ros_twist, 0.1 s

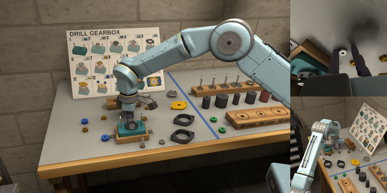R 676 -168 16, 0 0 -100, 1 -100 0, 27. Base. Camera 505 486 506, 15 -85 -50, -98 -18 1

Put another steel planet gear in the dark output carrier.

twist: {linear: {x: 0.000, y: 0.000, z: 0.000}, angular: {x: 0.00, y: 0.00, z: 0.00}}
gripper: {position: 0.000}
cmd_vel: {linear: {x: 0.000, y: 0.000}, angular: {z: 0.00}}
